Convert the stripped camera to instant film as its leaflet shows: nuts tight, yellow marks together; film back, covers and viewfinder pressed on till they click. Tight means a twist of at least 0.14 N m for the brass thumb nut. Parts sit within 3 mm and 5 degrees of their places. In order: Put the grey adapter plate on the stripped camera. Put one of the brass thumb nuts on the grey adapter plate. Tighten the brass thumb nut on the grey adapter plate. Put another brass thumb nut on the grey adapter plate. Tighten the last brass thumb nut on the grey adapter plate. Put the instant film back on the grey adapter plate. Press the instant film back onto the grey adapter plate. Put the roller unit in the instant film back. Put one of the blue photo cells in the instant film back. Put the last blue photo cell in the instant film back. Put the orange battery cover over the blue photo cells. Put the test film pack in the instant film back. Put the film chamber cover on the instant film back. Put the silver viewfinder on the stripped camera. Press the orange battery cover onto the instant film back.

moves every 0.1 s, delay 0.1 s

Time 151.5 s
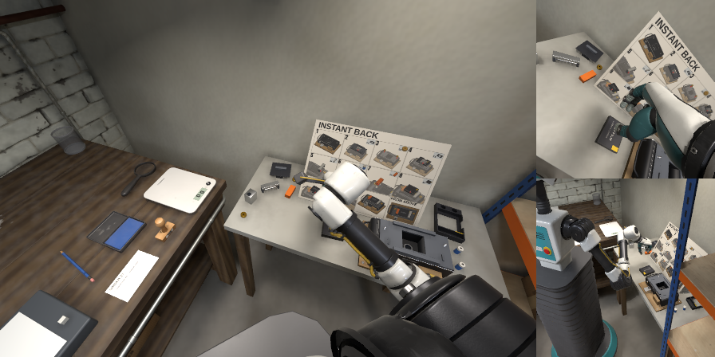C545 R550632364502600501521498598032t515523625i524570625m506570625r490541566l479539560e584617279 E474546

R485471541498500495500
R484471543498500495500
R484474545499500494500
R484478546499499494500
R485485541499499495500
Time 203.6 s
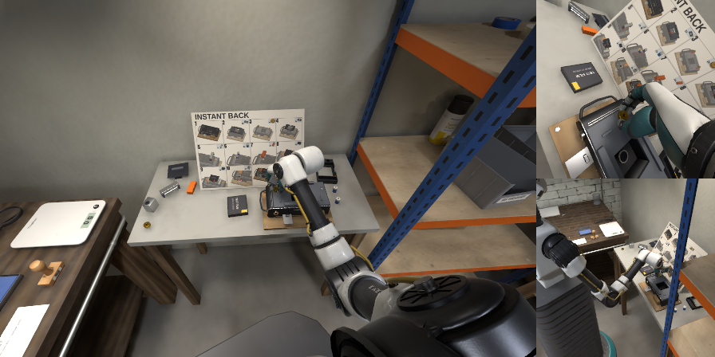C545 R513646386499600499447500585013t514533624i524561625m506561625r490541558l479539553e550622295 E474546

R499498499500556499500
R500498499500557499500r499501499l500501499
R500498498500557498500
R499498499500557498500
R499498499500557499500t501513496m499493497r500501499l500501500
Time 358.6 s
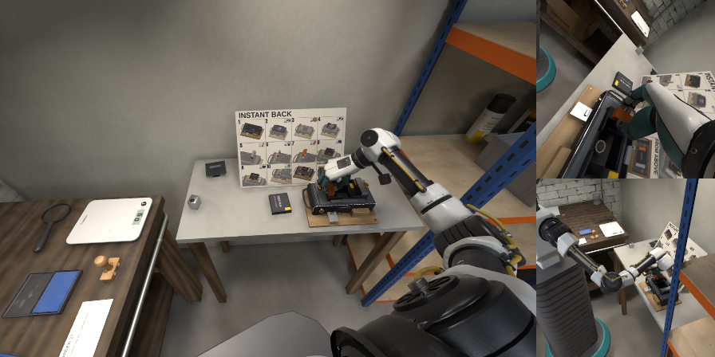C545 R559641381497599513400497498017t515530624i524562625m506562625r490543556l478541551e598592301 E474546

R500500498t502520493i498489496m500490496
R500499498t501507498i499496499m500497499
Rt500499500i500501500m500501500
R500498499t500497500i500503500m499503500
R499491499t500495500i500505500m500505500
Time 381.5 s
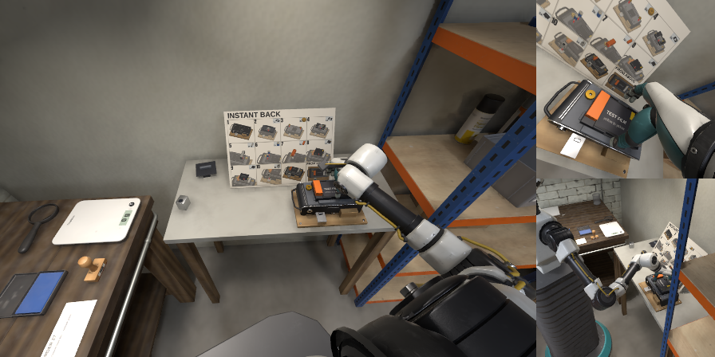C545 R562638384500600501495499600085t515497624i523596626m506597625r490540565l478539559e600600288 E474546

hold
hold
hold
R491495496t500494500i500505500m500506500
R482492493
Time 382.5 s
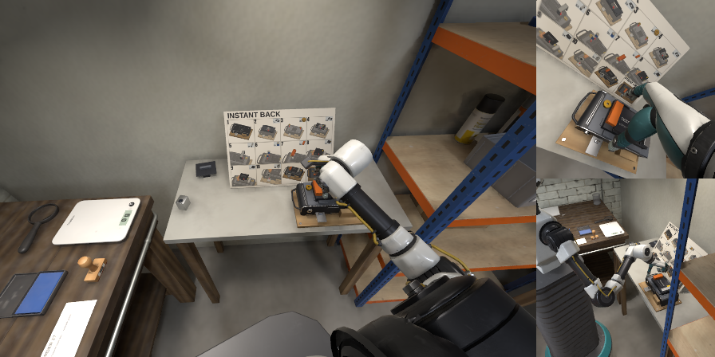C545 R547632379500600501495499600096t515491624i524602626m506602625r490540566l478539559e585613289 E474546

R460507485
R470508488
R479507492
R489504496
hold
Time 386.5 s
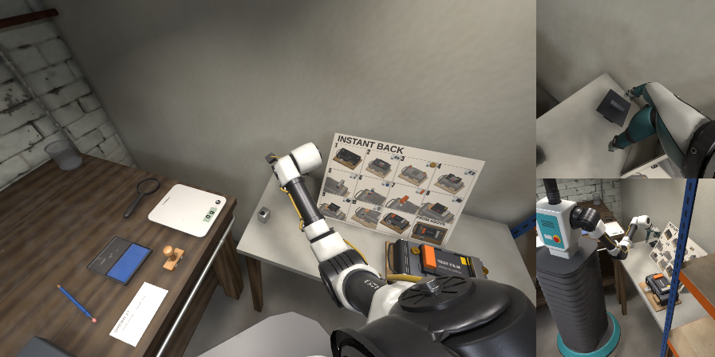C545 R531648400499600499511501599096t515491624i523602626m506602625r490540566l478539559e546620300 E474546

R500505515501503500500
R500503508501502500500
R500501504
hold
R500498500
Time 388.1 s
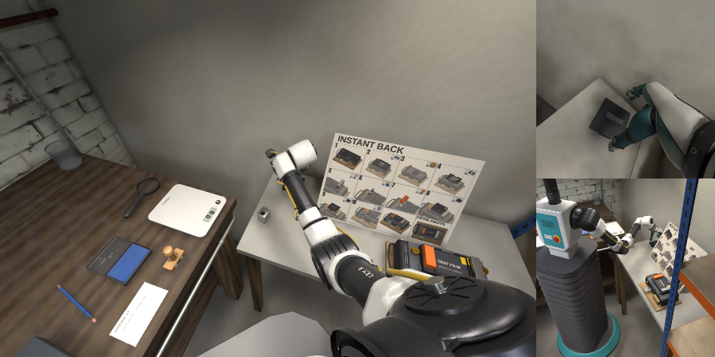C545 R531652408500600500516500599096t515491624i523602626m506602625r490540566l478539559e542616306 E474546

R499524499
R499521499
R499514499
R500508499
R500503499
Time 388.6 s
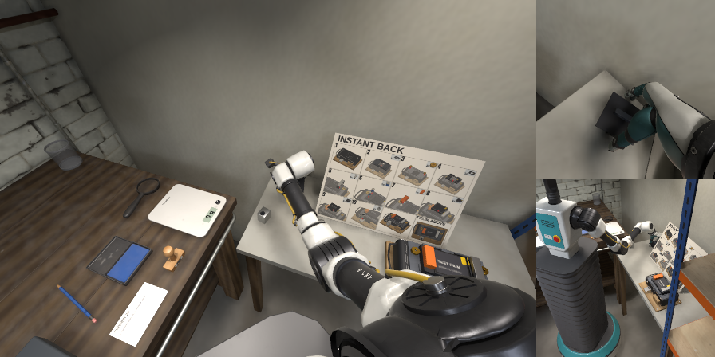C545 R531663408500600500516500599096t515491624i523602626m506602625r490540566l478539559e541617305 E474546

hold
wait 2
Rt500506500i500497500m500495500
hold
Rt500505500i500497499m500495500
Rt500505500i500497499m500495500
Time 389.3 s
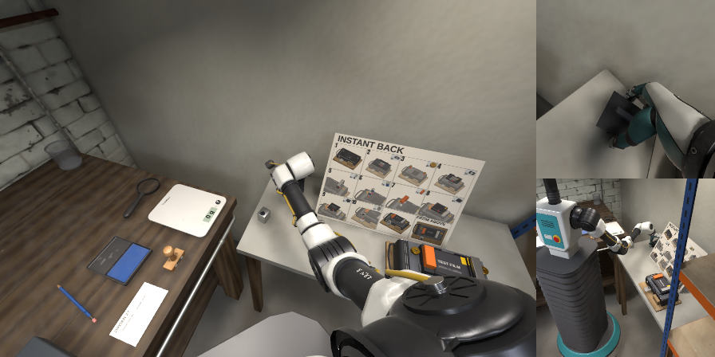C545 R531664408500600500516500599087t515497624i523599626m506598625r490540566l478539559e541617305 E474546

Rt500506500i500496500m500495500
Rt500506500i500494500m500495500
Rt500501500i500494500m500499500
Rt500502500i500499500
Rt500514501i500496501m500495500r500500499
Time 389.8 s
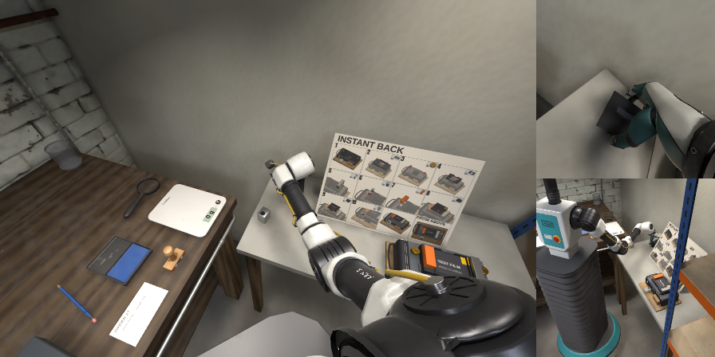C545 R531664408500600500516500599079t515499624i523593625m506594625r490540566l478539559e541617305 E474546

Rt501526499i500491501m500489499r500500497l501501498
Rt502533498i499485501m500485499
Ri499484501m500484499r500500497l501501497
Rt501531497i499483500m500483498r500500497
Rl500500498
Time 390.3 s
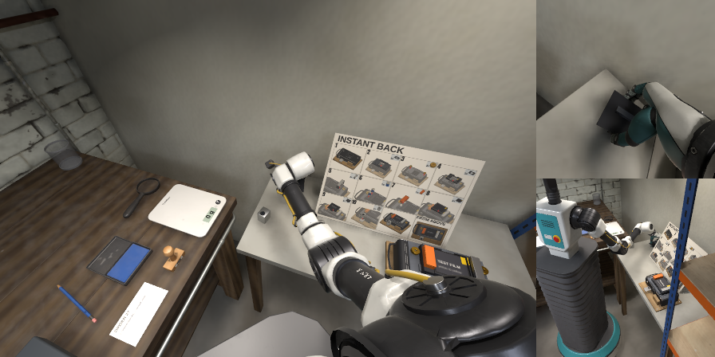C545 R531664408500600500516500599076t515503625i524593625m506593625r490540563l479540556e541617305 E474546

Rr500500497l500500498
hold
Rt502532497i499485501m500484499r500500497l500501498
R500493498
R499486497r500501497l500501498
R499482494500499500500
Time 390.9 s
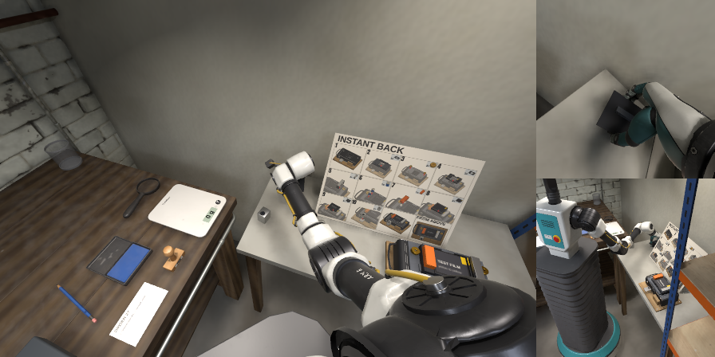C545 R531663408500600500516500599076t515503625i524593625m506593625r490540558l479541553e541617305 E474546

R499484490500498500500
R499484483500496500500r499501499l500501499
R498479476500494500500
R497472469500491500500
R497466462500489500500
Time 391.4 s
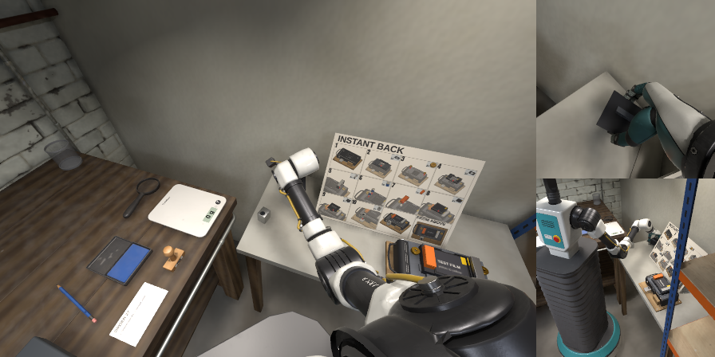C545 R531654400500600501509499600076t515503625i524593626m506593625r490542556l478542551e545620300 E474546

R496463458500489500500
R496463457499489500500
R496464459499488500500
R496466462499489500500
R497472468499491500500
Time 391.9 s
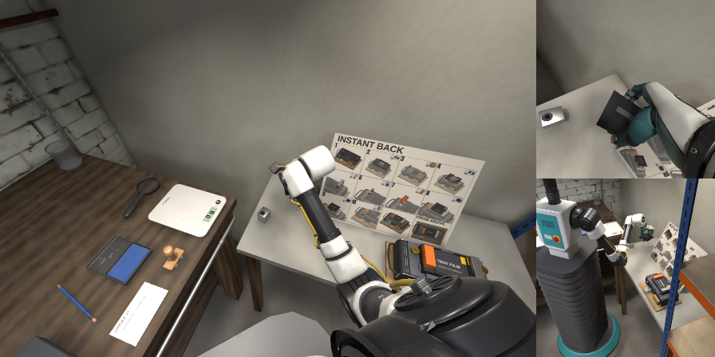C545 R529635380500600501489499599076t515503625i524593626m506593625r490542556l478542551e556624290 E474546

R497479476499493500500
R498486484
R498493493499498500500
hold
hold
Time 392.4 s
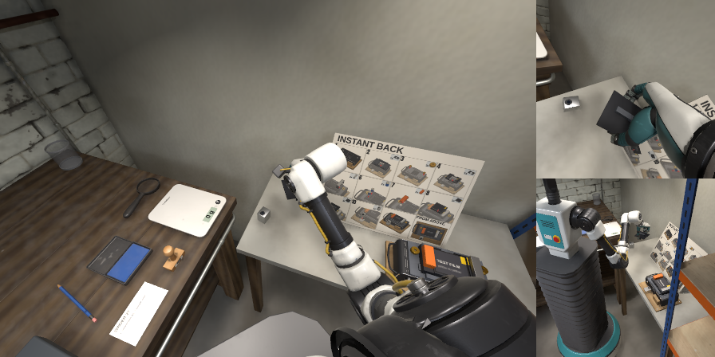C545 R528628371500600500481500598076t515503625i524593626m506593625r490542556l478542551e561624287 E474546

hold
hold
hold
R499499500
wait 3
B497499496
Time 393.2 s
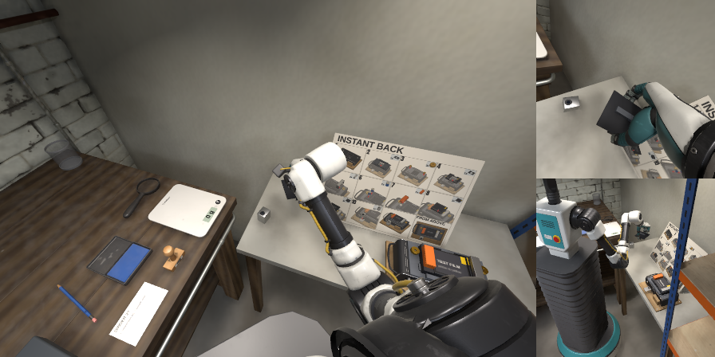C545 R528628371500600500481500598076t515503625i524593626m506593625r490542556l478542551e561624288 E474546

Rt503531497m499484499r500501499 B489497484
B478495468
B467493453
B457491441
B452490433
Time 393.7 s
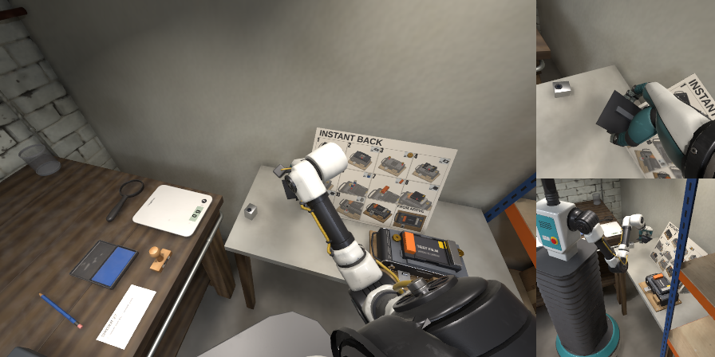C545 R529629370500600500481500598076t517503625i523593626m506593625r490543556l478542551e564624285 E474546

B450489430
B451490431
B456491438
B465493449
Rt500531497 B475494464
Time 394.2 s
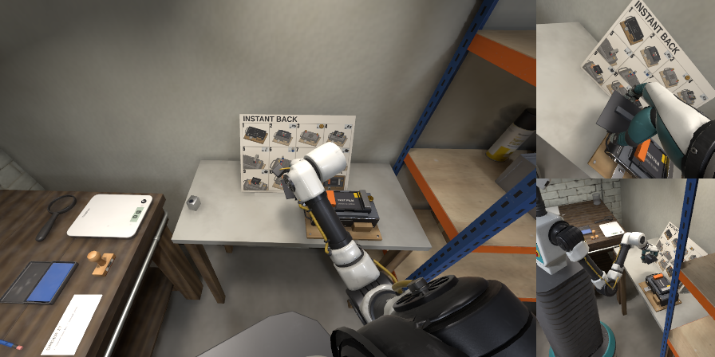C545 R527628372500600500481500598076t517503625i523594626m506593625r490543556l478542551e559624288 E474546

B486497481
hold
hold
hold
hold
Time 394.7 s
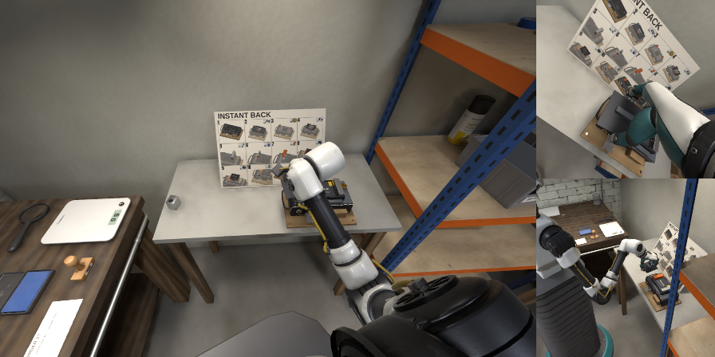C545 R528628372500600500481500598076t516503625i523594626m506593625r490543556l478542551e560624288 E474546

hold
hold
hold
hold
hold
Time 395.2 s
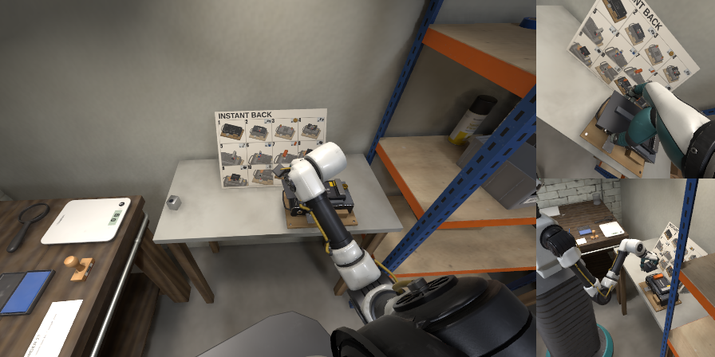C545 R528628372500600500481500598076t516503625i523594626m506593625r490543556l478542551e561624288 E474546

hold
R507498503500501500500
R516498507500503500500t499531497
R526499511500505500500
R532499514500506500500
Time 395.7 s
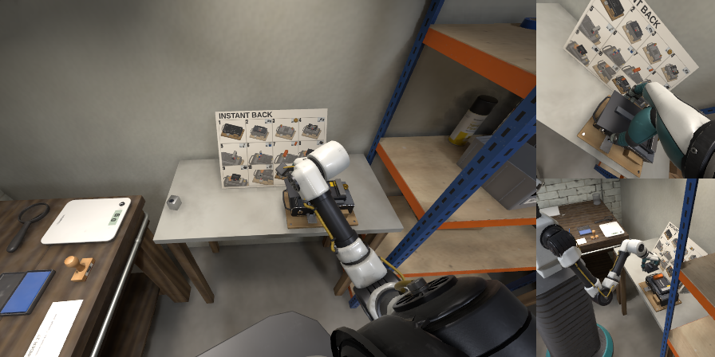C545 R532628373500600500482500598076t516503625i523593626m506593625r490543556l478542551e566622289 E474546

R532498515500506500500
R528498513500505500500
R520497509500503500500
R515499506500503500500
R514503506500503500500t502531497i499484500m501483498
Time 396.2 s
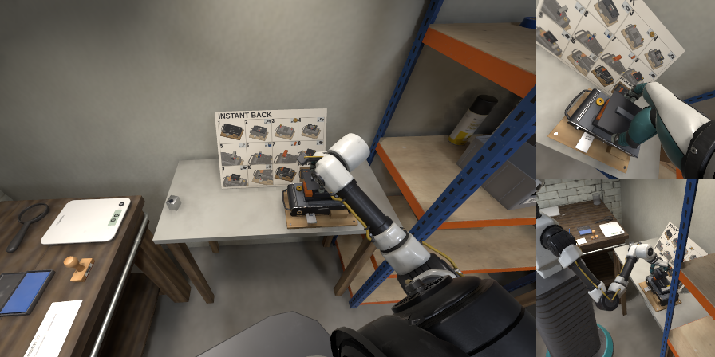C545 R546628380500600499491501600076t514503624i523593626m506594625r490543556l478542551e586611291 E474546

R516509507500503499500
R513517506
R508522504501502500500
R503519501501501500500
R500512500
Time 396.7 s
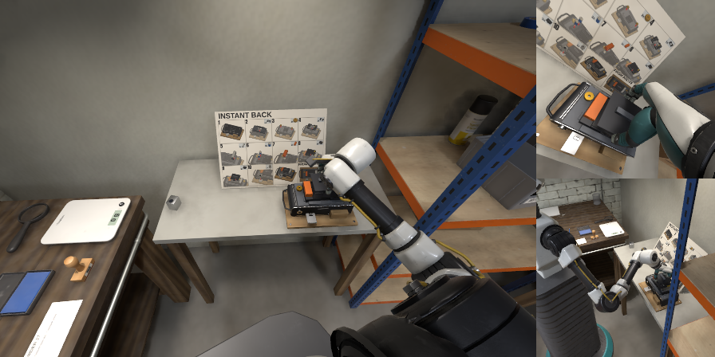C545 R553635383500600499496501600075t514503624i524593625m507593625r490543556l478542551e590609290 E474546

R499505500t503531497
R499502500
R499500499
hold
hold
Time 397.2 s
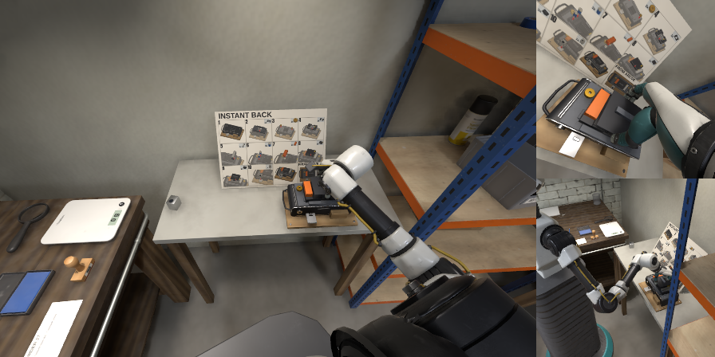C545 R554639383501600500496500600075t515503624i524593625m507593625r490543556l478542551e589610288 E474546

hold
R498499500
hold
R499500500
R499501499
R499502499
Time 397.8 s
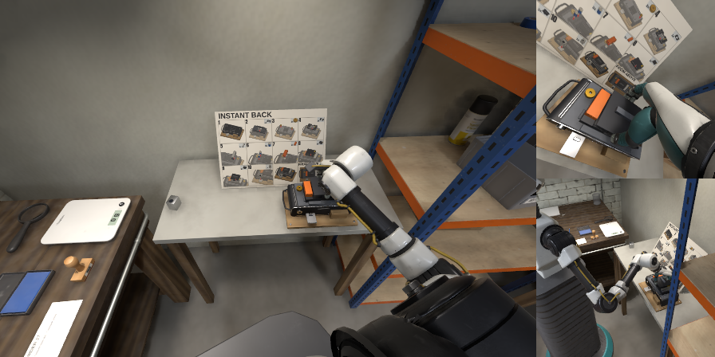C545 R554640383501600500496500600075t515503624i524593625m507593625r490543556l478542551e588611288 E474546

R499503499t503532497m499484499
hold
R499501500
hold
hold
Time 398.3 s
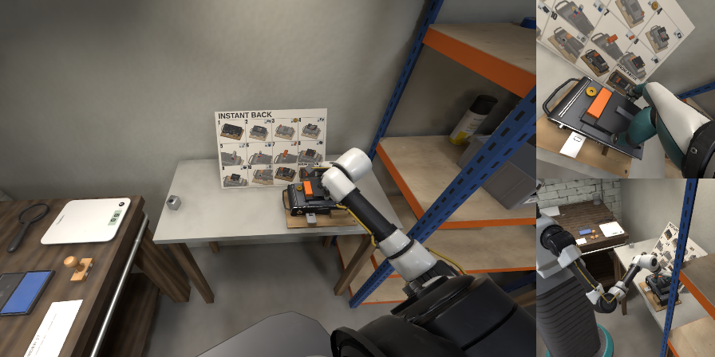C545 R554641383501600500496500600076t516503625i523593625m506593625r490543556l478542551e588612288 E474546

R499498499
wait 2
R499500499
R499502499
R499503500
R499503500
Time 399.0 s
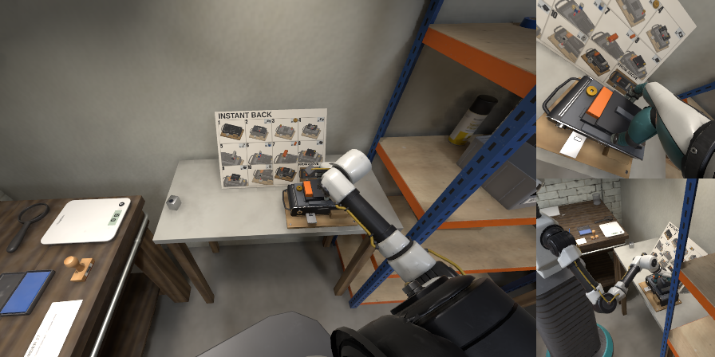C545 R554642383501600500496500600076t516503625i523593625m506593625r490543556l478542551e587612287 E474546

R499502500
R499502499
R499502499
R499503499
Rt501531497
